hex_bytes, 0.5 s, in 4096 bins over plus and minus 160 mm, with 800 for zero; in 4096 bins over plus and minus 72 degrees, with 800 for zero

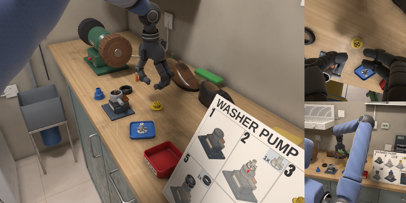R -5 450 835, 3 100 -2, 76 -4 -65, 34, tips 0 -29 159, 15 27 160, -15 27 160. Base. Camera 559, -1 53 85, 100 2 0

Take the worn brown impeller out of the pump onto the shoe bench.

47D4B96F58267FB741C74800800800800800800800800800800800800
